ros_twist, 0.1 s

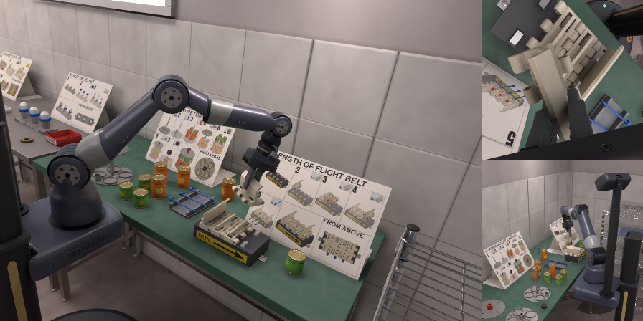R 417 -399 191, -29 18 -94, -80 50 34, 14. Base. Camera -426 -869 693, 79 48 -39, 56 -82 11

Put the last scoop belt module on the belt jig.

twist: {linear: {x: -0.108, y: -0.079, z: -0.012}, angular: {x: -0.07, y: -0.06, z: -1.58}}
gripper: {position: 0.000}
cmd_vel: {linear: {x: 0.000, y: 0.000}, angular: {z: 0.00}}
